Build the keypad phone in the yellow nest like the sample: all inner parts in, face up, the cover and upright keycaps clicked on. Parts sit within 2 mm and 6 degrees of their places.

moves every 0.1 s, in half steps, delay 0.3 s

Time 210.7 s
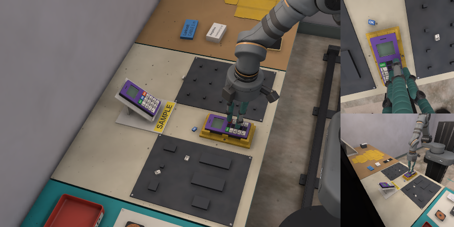C550 R532750455493600502482496598025e578634449

R505484520520502495500e505500482
R504490534535502492500
R500498528528502496500
R497506512512500499500
R500514506
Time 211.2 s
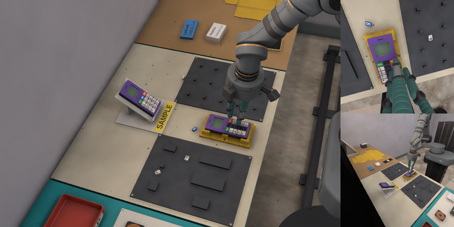C550 R533748458495599512482488598025e579633447

R500518504
R500520504
R498526506
R499526508
hold
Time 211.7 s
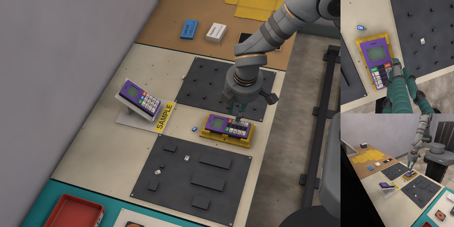C550 R533749460496598520482480596024e577635445

hold
R500508506
R500492502
R500480500
R500474498
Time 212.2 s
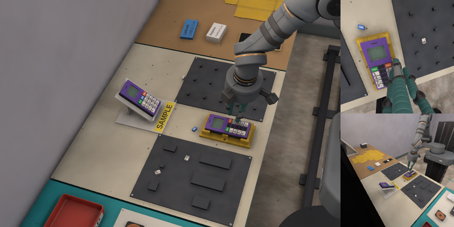C550 R533749460496598518482481597024e577635445

R491482491500500500500
R473496482498500500503
R450506465494502500503
R431510447490502499500
R420514439488502497500
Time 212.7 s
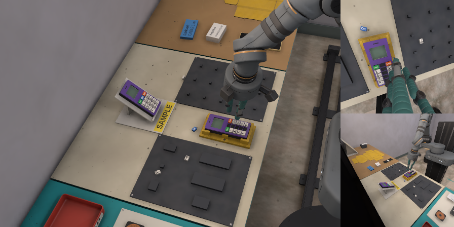C550 R532745459496598519482480596025e579633444

R416518436488502497500
R416520436488502499500e429540483
R416520436488502501500e433544482
R418520437488502501500
R422520441488502499500
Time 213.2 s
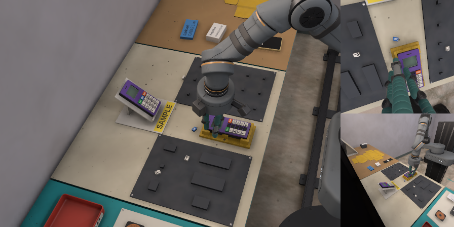C550 R512748444499599510484490598028e562639442

R439518456490500499500
R460510471494500502500
R483502487
hold
hold
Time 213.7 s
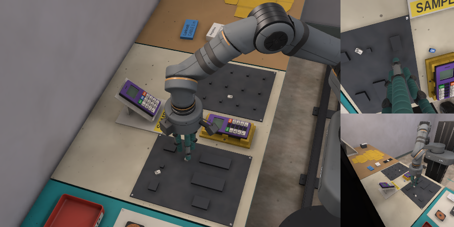C550 R493753430501600501485499599028e544650437

hold
R500506500
R500514500
R498520502
R498520502
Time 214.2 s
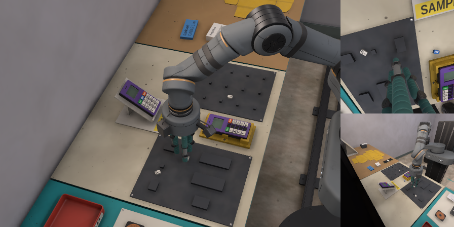C550 R492753429500600500485500599028e542651436

R500514500
R500508500
hold
R500502500500500500488
hold
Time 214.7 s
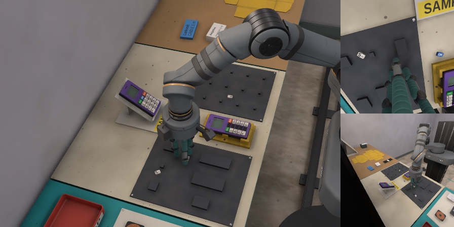C550 R491758429500600500485500599028e541653436

hold
hold
hold
hold
R500498500500502500500
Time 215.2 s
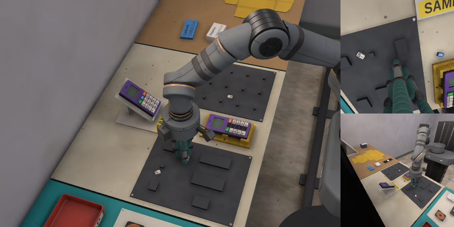C550 R491758429500600500485500599019e541653436

R502494502500504500500
R506488502500510500500
R518484507500532500500
R531480512500556500500
R543482517498576500500
R549486517498588500500
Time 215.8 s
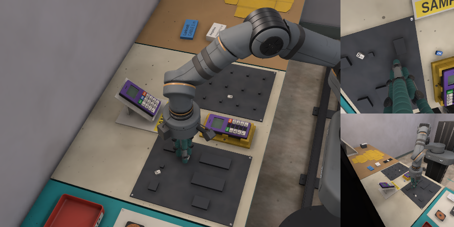C550 R492757429500600500489500599019e542652436

R551488519498592498500
R551488519500592498500e550488509
R553488519500594498500
R553486517500594500500
R551488519498594500500
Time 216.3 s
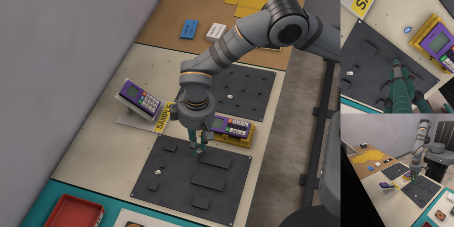C550 R503753433500600500555500583019e552646439

R551488519498594498500
R551488519500594498500
R551488517500594498500
R551490517500594498500e534472508
R551494519500592498500e531468510
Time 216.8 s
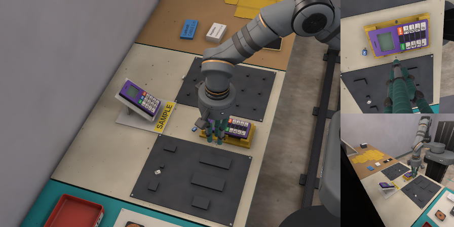C550 R517749438500600499599500511019e566642441

R549496519500592498500e529472510
R551496519500594498500e529476510
R549500517500590498500e534482506
R545506517500580498500e524486508
R533508512500556498500e512490507
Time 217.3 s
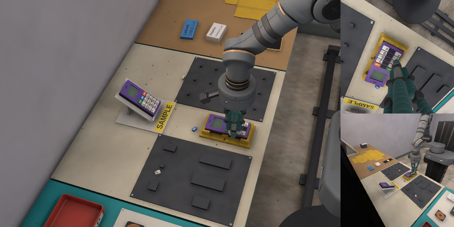C550 R531747444500600500572499431019e576635444

R518510507500534500500
R506506502500516500500
hold
R500500500
hold
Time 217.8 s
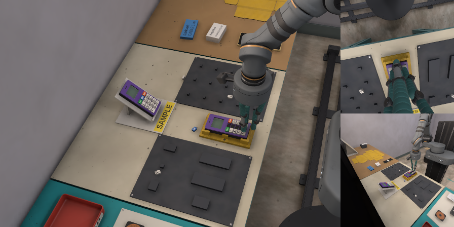C550 R540748447501600499519499402019e581632445

hold
R500504500
R500506500500498498500
R500508500
R500506500
R500504500
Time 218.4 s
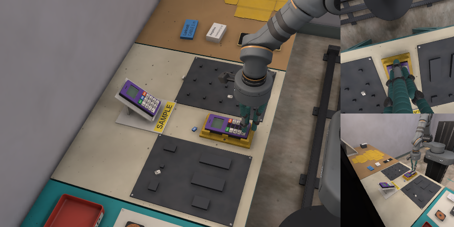C550 R541749447501600499517499402019e581632445

R500502500500498500510
R500500500500498500506
hold
hold
hold
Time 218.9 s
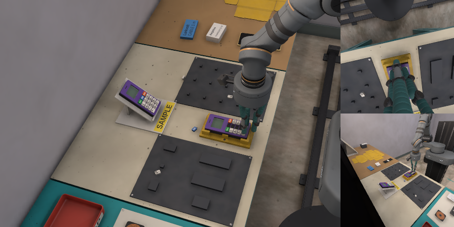C550 R541750447502600499519499402020e580633445

R500494500
R500490498496500500500
R497488482478502497500
R494490466462502496500
R492496473470500496500
R497506490
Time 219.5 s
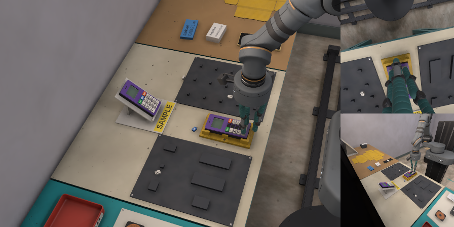C550 R541749447502600498519498402025e580632446

R500512496
R500516496
R500522494
R503526492498500500500
R503526492
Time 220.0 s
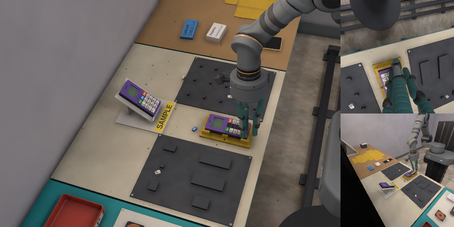C550 R540748442504598480518480404025e577634450

hold
hold
R500508496
R500492498
R500480500
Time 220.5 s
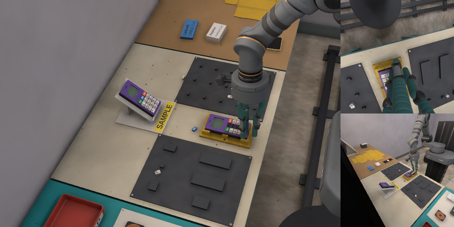C550 R540749442502598482518482403024e578634450

R500474502496498500500
R499484514500486504500
R494498532502470506503
R490508557505446510503
R487512579507422514500
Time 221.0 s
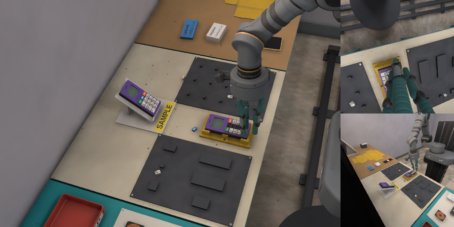C550 R540746442504598480518480404025e579632450

R486514593509410515500
R484516597511406515500
R484518597511404513500e490522535
R484518597511402511500e492528536
R484518595511404509500e486526537
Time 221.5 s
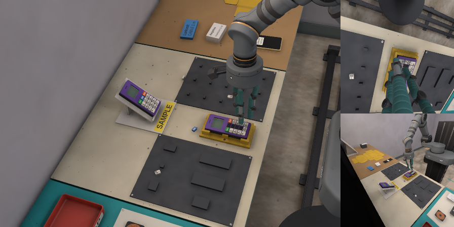C550 R537747459503599486568488428028e577634457

R484518591512410507500
R487516571510428505500
R493510548508450503500
R496502524506474502500
R497500508
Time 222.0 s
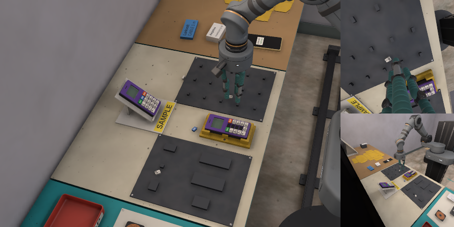C550 R533752484501600496600499506028e573640467

hold
hold
R500506498
R500514498
R500520498
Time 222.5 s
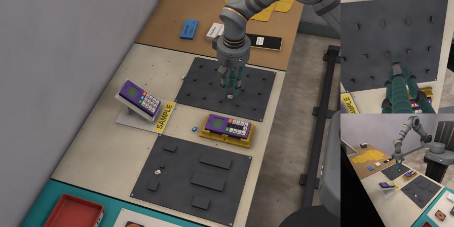C550 R531753491500600500596500529028e572642470

R498520498
R500514500
R500508500
R500504500
R500502500500500500488
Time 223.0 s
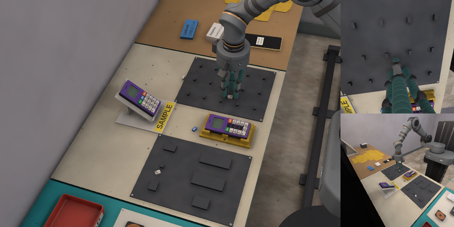C550 R531757490500600500596500529028e570644470

hold
hold
hold
hold
hold
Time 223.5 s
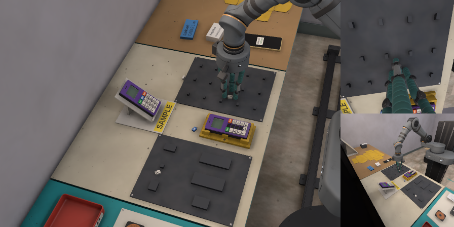C550 R531758490500600500596500529024e570644470

R500498500
R500492498500504500500
R501486492500510500500
R504480472500530500500
R507476452500552500500
R510476435500572500500
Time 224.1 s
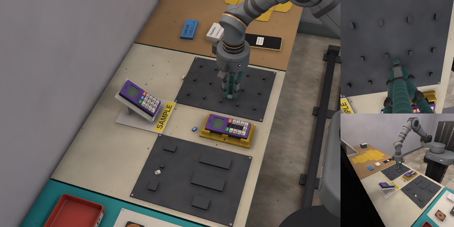C550 R531757490500600500596500528019e570644470

R511478425498586500500
R511478421498592500500e521480453
R511478419498594498500e523486451
R513480419498594498500e519482455
R511484419498594500500e519482457
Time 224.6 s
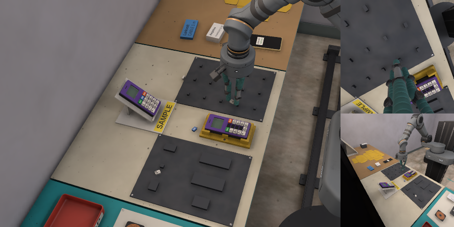C550 R533752477500600501597501476019e574637461

R511494423498588500500
R511500431498580500500
R507506452498558500500
R504508472498534500500e491494491
R501506488498516500500e490494499
